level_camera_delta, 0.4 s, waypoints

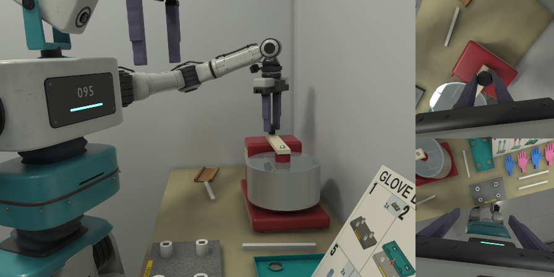R -100 -4 765, 0 100 0, -38 0 -92, 128. L 204 238 1211, 0 100 0, 74 0 67, 37. Base. Camera 1281, -1 22 98, 100 5 0

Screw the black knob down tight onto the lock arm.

R500500500 L500501500500505501490 B500500500
